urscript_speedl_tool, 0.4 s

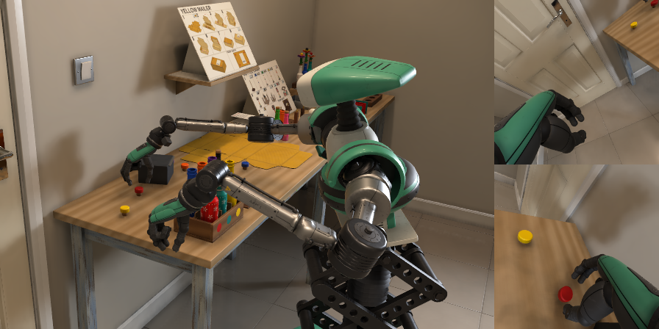R -340 765 1756, 0 100 0, -96 0 -28, 46, tips 15 16 124, 24 77 126, 6 77 125, -10 40 66, -21 39 60. L -143 629 1090, 0 100 -1, 94 0 -34, 13, tips 15 -33 124, 24 -61 125, 6 -61 125, -10 -40 66, -21 -40 59. Base. Camera 822, 2 36 93, 100 -5 0

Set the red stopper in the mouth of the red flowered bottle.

speedl(in_tool([-0.001, 0.000, 0.013, 0.00, 0.00, 0.00]), a=5) # right
rq_move(143) # right
set_thumb([0.000, 0.007, 0.000]) # right
set_index([-0.002, -0.010, 0.000]) # right
set_middle([0.000, -0.003, 0.000]) # right
set_ring([0.000, 0.000, 0.000]) # right
set_little([0.000, 0.000, 0.000]) # right
speedl(in_tool([0.000, 0.000, 0.000, 0.00, 0.00, 0.00]), a=5) # left
rq_move(221) # left
set_thumb([0.000, 0.000, 0.000]) # left
set_index([0.000, 0.000, 0.000]) # left
set_middle([0.000, 0.000, 0.000]) # left
set_ring([0.000, 0.000, 0.000]) # left
set_little([0.000, 0.000, 0.000]) # left
set_base([0.000, 0.000, 0.000])
